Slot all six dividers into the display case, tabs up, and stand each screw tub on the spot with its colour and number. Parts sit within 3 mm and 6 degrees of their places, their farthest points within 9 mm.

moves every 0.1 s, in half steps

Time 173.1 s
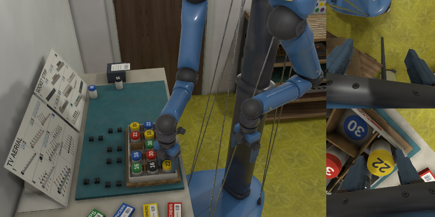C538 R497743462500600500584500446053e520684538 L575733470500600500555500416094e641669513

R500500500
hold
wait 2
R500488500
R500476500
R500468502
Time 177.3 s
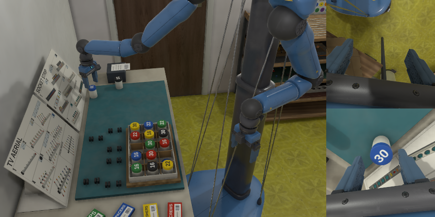C538 R393736606500600500452500412062e469664585 L575733470500600500555500416094e641669513

R498510498
R498520498
R498526498
R500528500
R502522500
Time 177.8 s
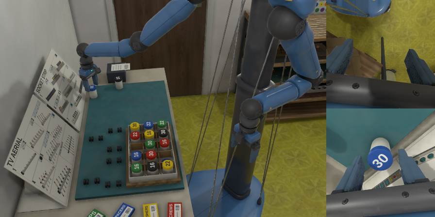C538 R392741606500600500452500412062e467662586 L575733470500600500555500416094e641669513

R500516500500500500470
R500510500
R500504500
hold
hold
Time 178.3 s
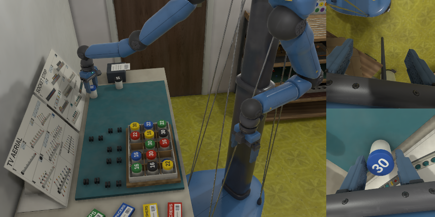C538 R392744606500600500452500412052e466661586 L575733470500600500555500416094e641669513

hold
hold
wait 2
R500490500
R500474500500498500500
R500444500500490500500
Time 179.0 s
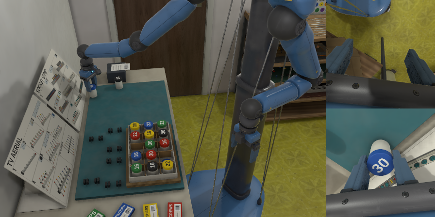C538 R392741606500600500453500412043e467662586 L575733470500600500555500416094e641669513

R502418500500480500500
R505416495500466500500
R510432488500452498500
R526460468500444498500
R544486444500440500500
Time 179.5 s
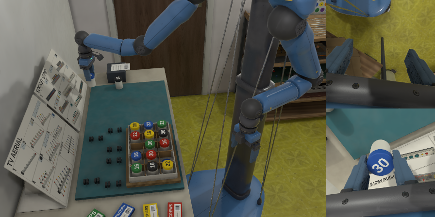C538 R395723603500600500487500401043e473668583 L575733470500600500555500416094e641669513

R563498420500438500500
R575500407500440498500
R580500400500440498500
R580500400500440500500
R580500400498440500500
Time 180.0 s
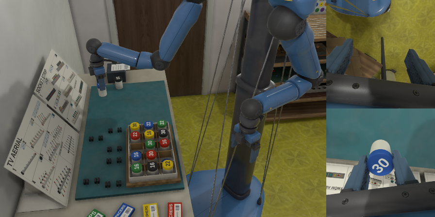C538 R415723578499600501545501411043e493682572 L575733470500600500555500416094e641669513

R580500400498440498500
R580502400500440498500
R580502400500438498500
R580500400500438498500
R580500400500440500500
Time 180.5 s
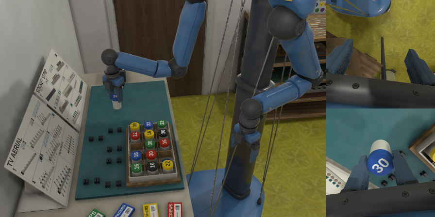C538 R437723550500600500587500451043e512688565 L575733470500600500555500416094e641669513

R580500400498440500500
R578502401498440498500
R577502399500440498500
R579500398500440498500
R579500398498440498500
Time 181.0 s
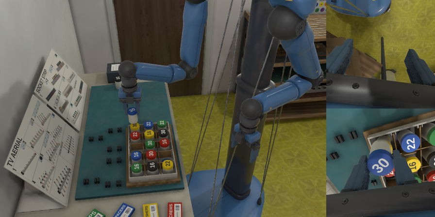C538 R460723523500600501600500508043e523689564 L575733470500600500555500416094e641669513

R577500399498440498500
R579502398498440498500
R579502398498440500500
R579500398500440500500
R577500399500440498500
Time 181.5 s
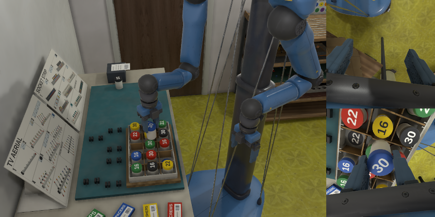C538 R482723495499600500579500562043e524689559 L575733470500600500555500416094e641669513

R569500408500446498500
R560502423498454498500
R540514447498470498500
R521526471500486500500
R508526488500494500500
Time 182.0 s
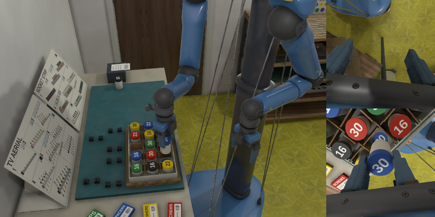C538 R496726478500600500552500586043e523687551 L575733469500600500555500416094e641669513

R502520498
R500512500
hold
hold
R500498500
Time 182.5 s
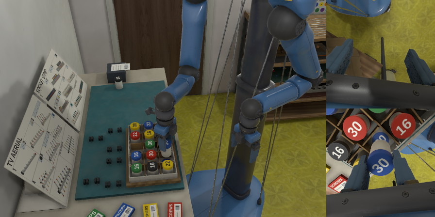C538 R496729478500600500551500586043e523688551 L575733470500600500555500416094e641669513

R500500500
R500512500
R500526500
R500542500
R500554502
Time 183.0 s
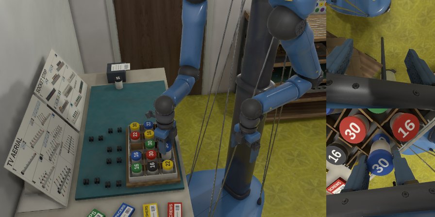C538 R496733478500600500551500586043e523688552 L575733470500600500555500416094e641669513

R500546502
R500532500498502500510
R500518500498502500508
R500506502500500500500
R500500500
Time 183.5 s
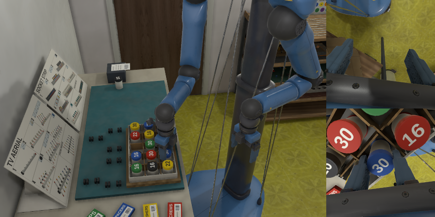C538 R496743478500600500552500586043e524688553 L575733470500600500555500416094e641669513

hold
hold
hold
hold
R500488500
R500476502
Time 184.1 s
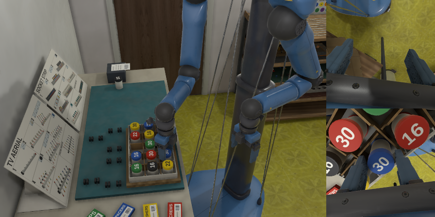C538 R496741478500600500552500586051e524688553 L575733470500600500555500416094e641669513

R498468502
R497466505500502500500
R490478520500510500500
R480494545500520500511
R468500572500530500500
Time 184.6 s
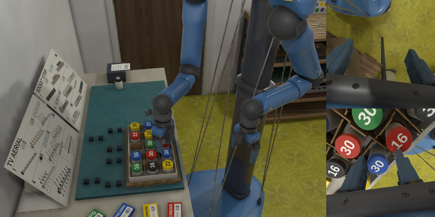C538 R493736485500600499561501579051e524689556 L575733469500600500555500416094e641669513

R458500594500540500500
R454500605502546500500
R451500610502548500500
R451500610500548500500
R451502610500548500500
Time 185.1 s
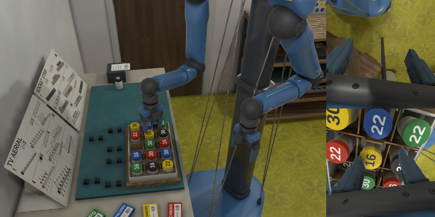C538 R479736515501600499589500545062e532689572 L575733470500600500555500416094e641669513

R449502610502548502500
R449500610502548502500
R449500610502548500500
R449500610502548500500
R449500610502548502500
